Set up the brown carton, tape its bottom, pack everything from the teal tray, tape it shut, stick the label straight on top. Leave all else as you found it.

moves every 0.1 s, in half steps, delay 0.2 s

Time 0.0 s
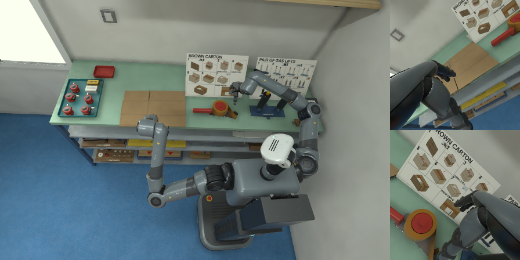C560 R576755458500600499492501600096t517487622i529606624m506607625r482607621e663715403 L461749387500600501508501400096t517513622i529394623m506393625r482393621e474767304

hold
R500494500 L500494500
R500480500e500482500 L500480500e500482500
R500464500e500464500 L500464500e500464500
R501454499e500456500 L501454499e499456501
R501452499e500458500 L501452499e497456503
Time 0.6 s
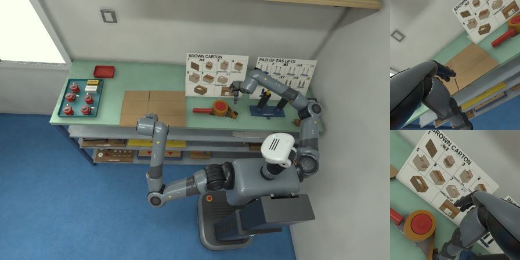C560 R576750458500600499492501600096t517487622i529606624m506607625r482607621e663711403 L461743387500600501508501400096t517513622i529394623m506393625r482393621e473763304

R500454500e500458500 L500454500e499458501
R500462500e500460500 L500462500e501460499
R500474500e501464501 L500474500e506468494
R500488500
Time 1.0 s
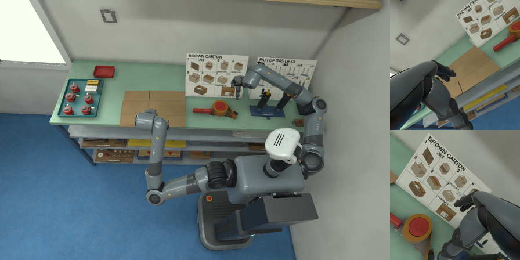C560 R576741458500600499492501600096t517487622i529606624m506607625r482607621e663702403 L461734387500600501508501400096t517513622i529394623m506393625r482393621e473753304

hold
R500502500
hold
hold
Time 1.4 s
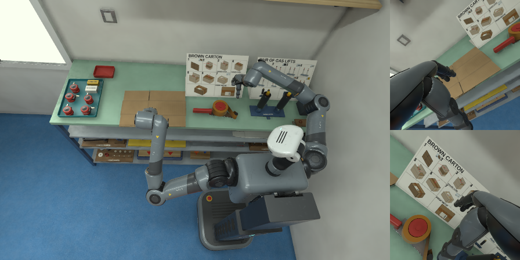C560 R576740458500600499492501600096t517487622i529606623m506607625r482607621e663700403 L461733387500600501508501400096t517513622i529394623m506393625r482393621e474752304

hold
B500500504
L500498500 B500500511
B500500519
B499500527
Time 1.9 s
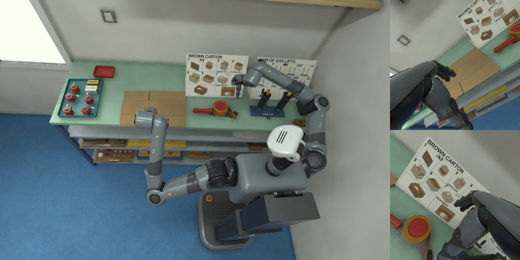C560 R576740457499600499492501600096t517487622i529606623m506607625r482607621e662700404 L461733386500600501509501400096t517513622i529394623m506393625r482393621e474751302

R497498497 L497500497 B499500533
R497498497 L499500496 B500500539
B500500545
B499500551
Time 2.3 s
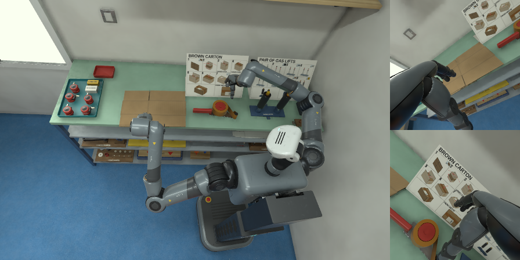C560 R560740454500600499481501598096t517487622i529606623m506607625r482607621e652700410 L453733371500600501519501402096t517513622i529394623m506393625r482393621e475751291

B499500556
B499500561
L500498497 B499500566
R499500499 B499500571
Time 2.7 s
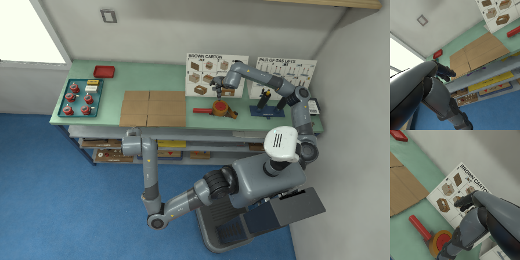C560 R539740448500600499467501595096t517487622i529606623m506607625r482607621e634700418 L445733350500600500533501406096t517513622i529394623m506393625r482393621e480751270

B499500574
L500500497 B498500577
B498500579
R501498499 B499500582
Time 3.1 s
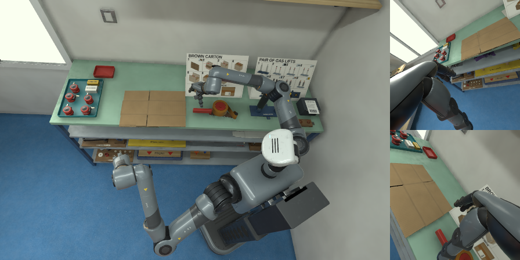C560 R510740432500600499448501585096t517487622i529606623m506607625r482607621e608700423 L440733316500600500553501415096t517513622i529394623m506393625r482393621e491751245

B499500583
B499500584
B499500584
B499500583
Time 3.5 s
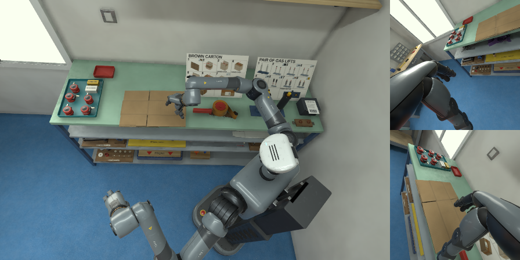C560 R478740402500600499426501567096t517487622i529606623m506607625r482607621e578700422 L444733271500600500574501433096t517513622i529394623m506393625r482393621e510752220

B498500582
B498500579
B499500577
B499500574
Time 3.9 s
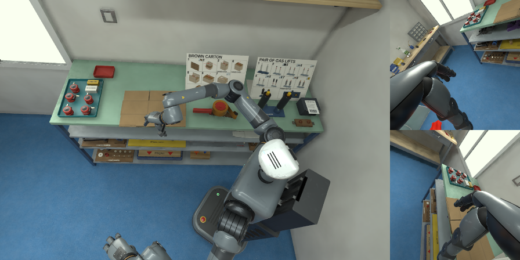C560 R459740370500600499411501547096t517487622i529606623m506607625r482607621e551700414 L457733234499600500589501454096t517513622i529394623m506393625r482393621e534752201

B499500571
B499500566
B499500561
L500500503 B499500555
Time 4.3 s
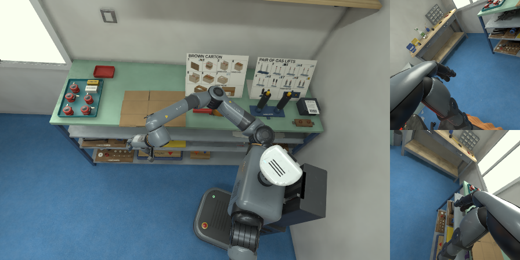C560 R449740342501600499404501529096t517487622i529606623m506607625r482607621e528700401 L474733209499600500596501472096t517513622i529394623m506393625r482393621e559752190

B499500550
R500500503 B499500544
B499500538
B500500531
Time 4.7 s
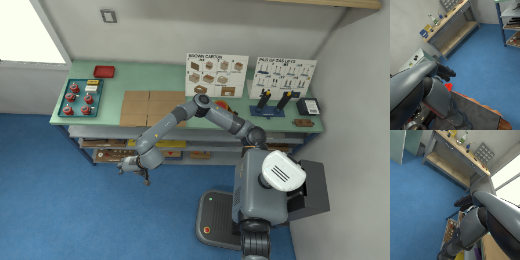C560 R445740317501600500401501512096t517487622i529606623m506607625r482607621e514700389 L492733190499600500599501488096t517513622i529394623m506393625r482393621e578752186

R500500503 L499498501 B500500525
B500500518
R500500503 L497500503 B499500510
B500500503
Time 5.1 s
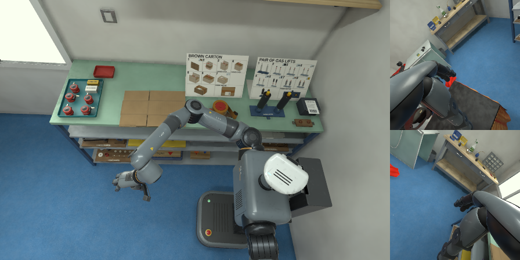C560 R445740303501600500400501503096t517487622i529606623m506607625r482607621e508700383 L503733181499600500600501497096t517513622i529394623m506393625r482393621e587751185

B505500500
R500500503 B513500499
B521500499
B529500499
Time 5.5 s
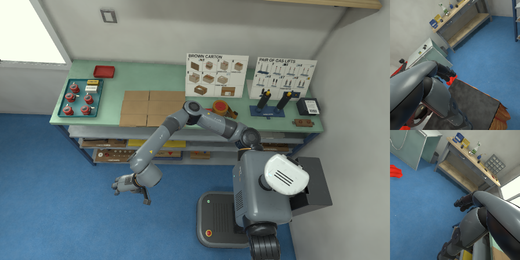C560 R444739302500600500400500502096t517487622i529606624m506607625r482607621e505700382 L503732180499600500600501499096t517513622i529394623m506393625r482393621e586751185

B536500499
B543500499
B549500499
B555500499
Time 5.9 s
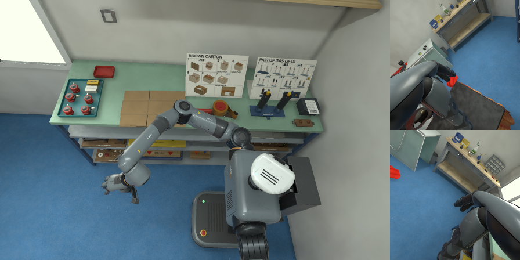C560 R430739302500600500400500502096t517487622i529606623m506607625r482607621e490700383 L489733180499600500600501498096t517513622i529394623m506393625r482393621e570751185

B560500499
B564500499
B566500499
B568500499
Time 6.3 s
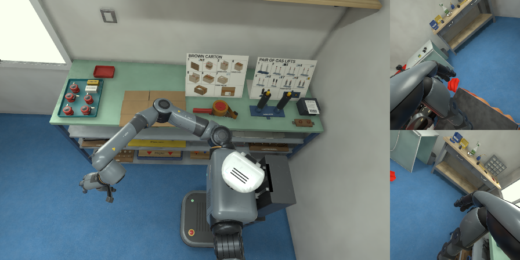C560 R405740303500600500400501502096t517487622i529606623m506607625r482607621e464700384 L464733181499600500600501498096t517513622i529394623m506393625r482393621e544751185

B569500499
B569500499
B568500499
B565500500
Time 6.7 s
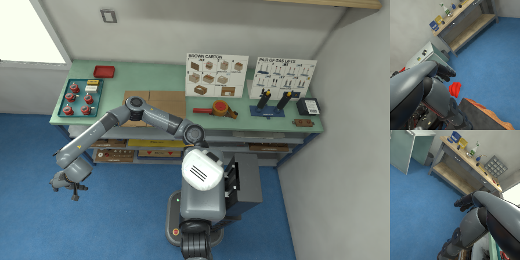C560 R374740304501600500400501502096t517487622i529606623m506607625r482607621e433700384 L433733182499600500600501498096t517513622i529394623m506393625r482393621e513751186

B562500500
B558500500
B553500499
B547500499
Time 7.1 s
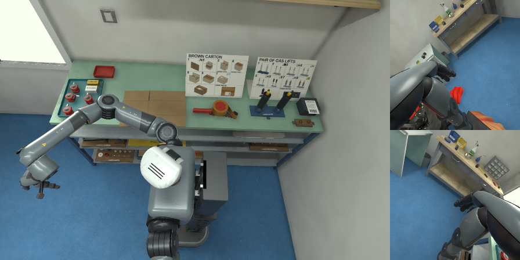C560 R342740305501600499400501503096t517487622i529606623m506607625r482607621e405700385 L401733182500600500600500498096t517513622i529394623m506393625r482393621e485751187

R503498500 L504498501 B541500499
B534500500
B526500500
B518500500
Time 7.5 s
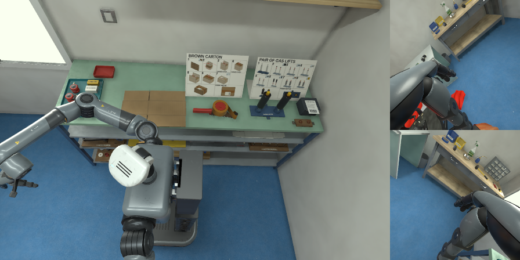C560 R325740305501600499400501503096t517487622i529606623m506607625r482607621e387700386 L383733183500600500600500498096t517513622i529394623m506393625r482393621e466751187

B510500500
B503500499
B501500495
B501500488
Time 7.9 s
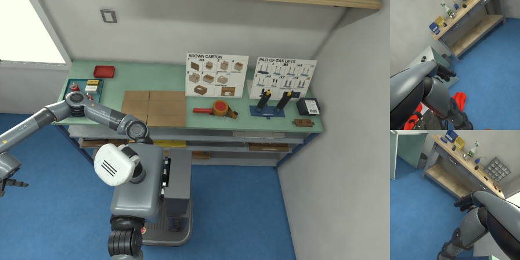C560 R318740306501600500400501503096t517487622i529606623m506607625r482607621e382700386 L376733184500600500600500497096t517513622i529394623m506393625r482393621e460751187

B502500479
L494500503 B503500471
R499502504 B504500465
B505500460
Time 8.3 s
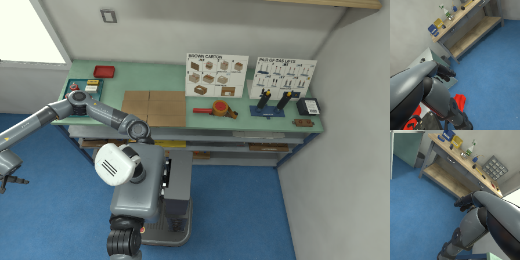C560 R318740312501600500400501507096t517487622i529606623m506607625r482607621e386700391 L371733187499600500600501493096t517513622i529394623m506393625r482393621e453751188

B505500454
R500498503 B506500448
L499500501 B507500442
B507499437
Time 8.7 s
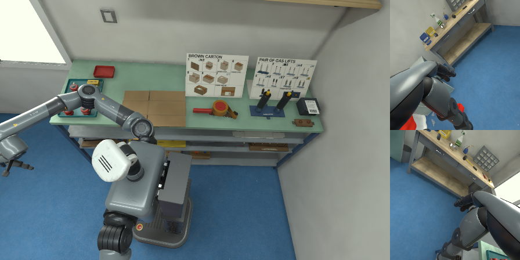C560 R318740332500600500402501520096t517487622i529606623m506607625r482607621e396700402 L353733202499600500598501480096t517513622i529394623m506393625r482393621e434751192

B508499432
R501500501 B508499429
B509499426
L501498501 B509499422
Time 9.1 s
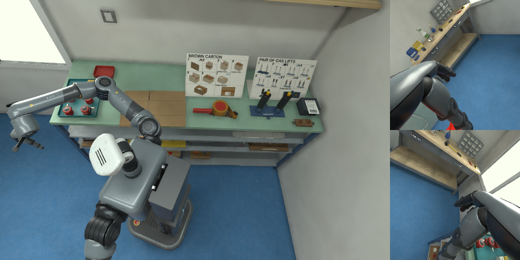C560 R322740363500600499408501539096t517487622i529606623m506607625r482607621e413700416 L331733228499600500592501461096t517513622i529394623m506393625r482393621e408751202

B509499420
B509499419
B510499417
B510499416
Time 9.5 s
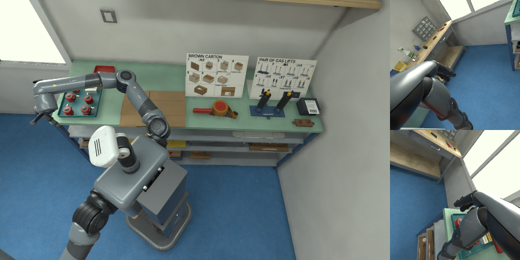C560 R336740397500600499420501560096t517487622i529606623m506607625r482607621e437700427 L312733264500600500580500440096t517513622i529394623m506393625r482393621e380751221

R501500501 L501500501 B510499417
B509499418
B509499420
B509499422
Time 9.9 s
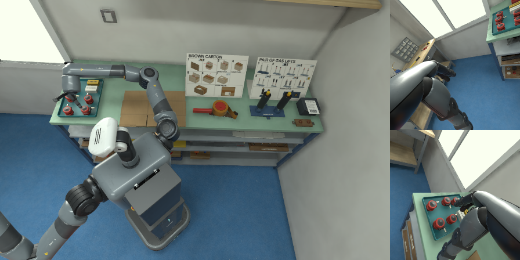C560 R359740429500600499438501578096t517487622i529606623m506607625r482607621e464700432 L302733306500600500562500422096t517513622i529394623m506393625r482393621e356751247

B509499425
B509499427
B508499431
B507499435
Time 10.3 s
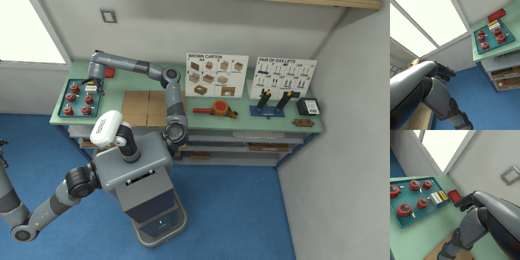C560 R387740453500600499458501591096t517487622i529606623m506607625r482607621e490700431 L303733347500600500542500409096t517513622i529394623m506393625r482393621e341751276

R500498497 B507499441
B506499446
L499500499 B505499451
B505499457
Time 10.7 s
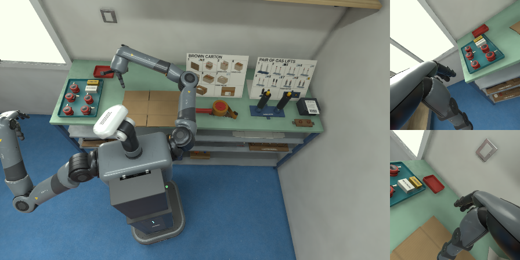C560 R416740467500600499479501598096t517487622i529606623m506607625r482607621e509700425 L312733382500600500522500402096t517513622i529394623m506393625r482393621e335751301

L500500497 B505499463
L500500497 B504499470
R499500499 B502499476
B501499484
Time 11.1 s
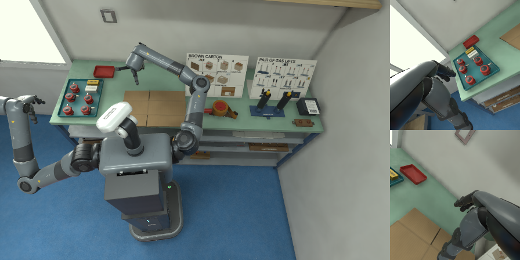C560 R432740473499600499489501599096t517487622i529606623m506607625r482607621e521700420 L319733399500600500511500401096t517513622i529394623m506393625r482393621e333751318

R497498497 L497498494 B501499490
hold
hold
hold
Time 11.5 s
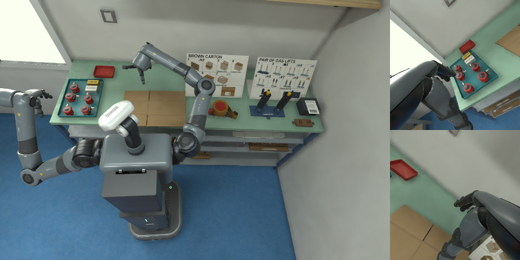C560 R438740474499600499494501600096t517487622i529606623m506607625r482607621e524700418 L322733405500600501506501400096t517513622i529394623m506393625r482393621e333751322

hold
B500500500
R499500499499500501500
R493504496497500506500
R483510489494498511500
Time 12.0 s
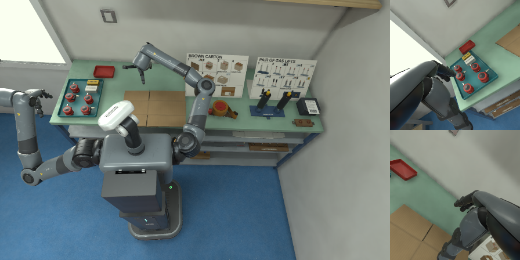C560 R438740474499600499494501600096t517487622i529606623m506607625r482607621e524700418 L322733405500600501507501400096t517513622i529394623m506393625r482393621e333751322

R473514482490498519500
R463514472485498527500e507518501
R454514464482498536500e510522501
R446512458477500544500e513532501
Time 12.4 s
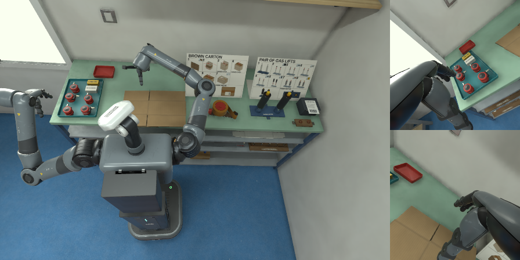C560 R433742471488599493493506600096t517487622i529606623m506607625r482607621e525703419 L322733405500600501507501400096t517513622i529394623m506393625r482393621e333751322

R440504453470502551500e513540501
R439494448464504557500e518544498
R437480447457508564500e520552497
R440460450450512571500e518554496
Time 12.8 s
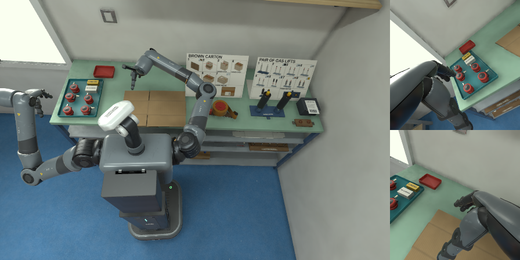C560 R419743460456586475488522597096t517487622i529606623m506607625r482607621e528711419 L322733405500600501507501400096t517513622i529394623m506393625r482393621e333751322

R450442457443516576500e524562490
R466426472436522580500e524566487
R484412493427528583500e527568481
R510406518418532584500e529572476
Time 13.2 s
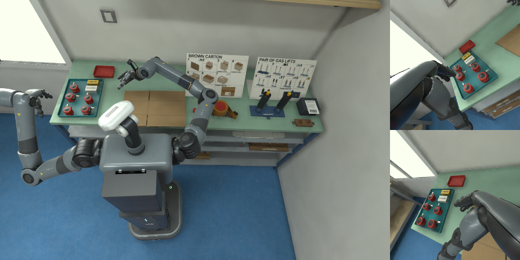C560 R406731449417536457478550584096t517487622i529606623m506607625r482607621e532724417 L322733405500600501507501400096t517513622i529394623m506393625r482393621e333751322

R540406548411536586500e529574470
R570418577405540589500e529576464
R597432601402540589500e526574461
R622454613405540586500e522568460
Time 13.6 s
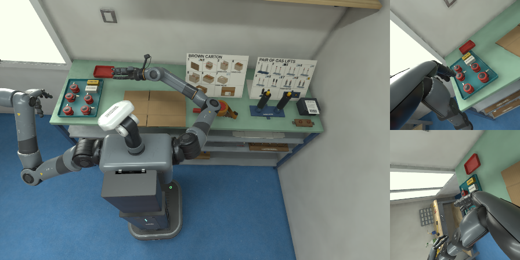C560 R412706460415449492451574546096t517487622i529606623m506607625r482607621e539738411 L322733405500600501507501400096t517513622i529394623m506393625r482393621e333751322

R639484618406540582500
R651524620403540579500
R658568613401540576500e515558453
R658612596399542572500e512560448
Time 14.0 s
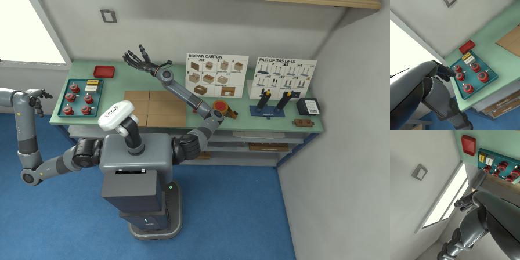C560 R439700484457427552422559519096t517487622i529606623m506607625r482607621e544751402 L322733405500600501507501400096t517513622i529394623m506393625r482393621e333751322

R649652567398540568500e513556446
R636676535396540564500e515550445
R620686506397538556500e513540446
R612676486406532542500e516526452
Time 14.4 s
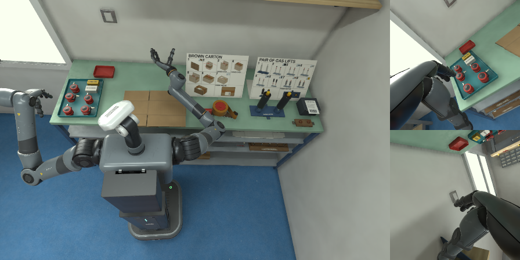C560 R478735504513490599403519515096t517487622i529606623m506607625r482607621e548762390 L322733405500600501506501400096t517513622i529394623m506393625r482393621e333752322

R609650477418526526500e521512464
R606624469428520516500e524500473
R594602461435514512500e525492477
R580586447439508513500e525490480
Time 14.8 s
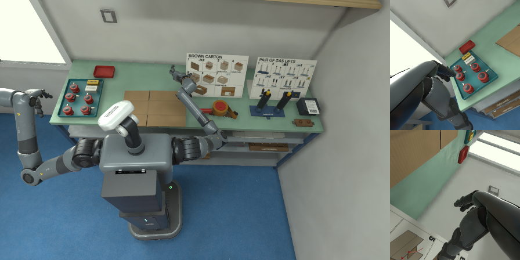C560 R503771499528554580404509527096t517487622i529606623m506607625r482607621e552765381 L322733405500600501507501400096t517513622i529394623m506393625r482393621e333751322

R564570437442502516500e522490480
R550554431445496516500e520488483
R540540430451492516500e521488484
R530526429458490518500
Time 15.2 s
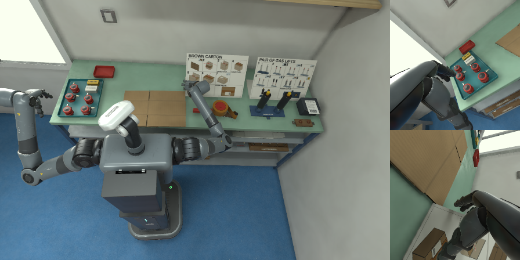C560 R516787486522582553404510525096t517487622i529606623m506607625r482607621e558763376 L322733405500600501507501400096t517513622i529394623m506393625r482393621e333751322

R523514430462488519500
R518504433465488519500
R515496439471486519500
R512490445475486517500
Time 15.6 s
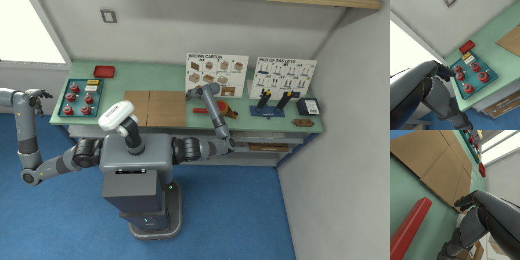C560 R522792467505597523401502513096t517487622i529606623m506607625r482607621e562761372 L322733405500600501507501400096t517513622i529394623m506393625r482393621e333751322

R509488450479486516500e513488490
R508486457483486514500e511488491
R507484465487488513500e508490494
R504486470489490511500
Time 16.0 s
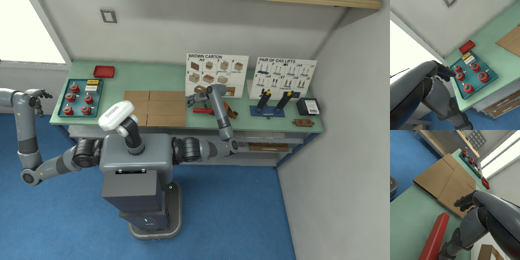C560 R523790456492599509400492504096t517487622i529606623m506607625r482607621e564759369 L322733405500600501507501400096t517513622i529394623m506393625r482393621e333751322

R504488476492492509500
R503490483494494506500
R503494491
R501498496499498501500
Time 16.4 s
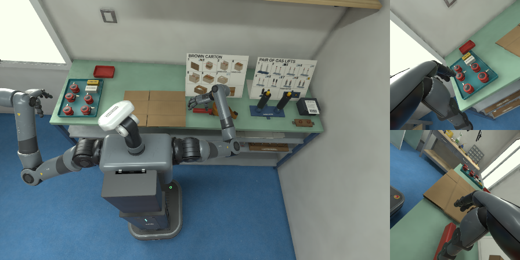C560 R524787450484599501401484497096t517487622i529606623m506607625r482607621e565759368 L322733405500600501507501400096t517513622i529394623m506393625r482393621e333751322

hold
hold
L510508504501510499500e500496489
L523520511501520499500e501492479
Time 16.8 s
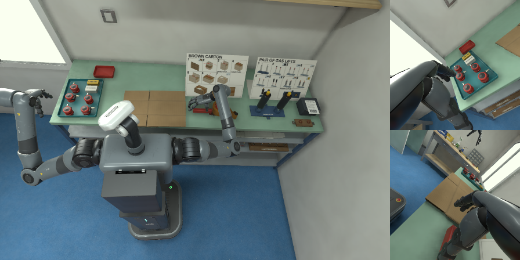C560 R524786449483598500402483496096t517487622i529606623m506607625r482607621e565759368 L322733405500600501507501400096t517513622i529394623m506393625r482393621e333751322

L531528517501528499500e504500487
L537532519503534497500e506514500
L540536522504536496500e507520507
L540536522504536496500e507518510
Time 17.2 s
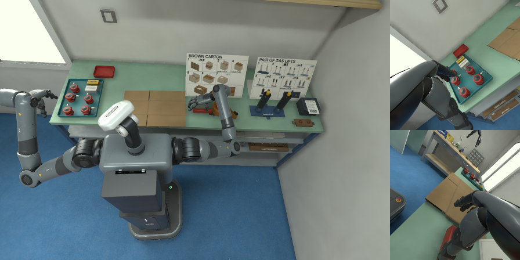C560 R524786449483599500402483496096t517487622i529606623m506607625r482607621e565759368 L327737408501600502490502401096t517513622i529394623m506393625r482393621e334752320

L541536521504538496500e507514510
R500500500 L540536519504538496500
L540534519504536496500
L541536521503536497500
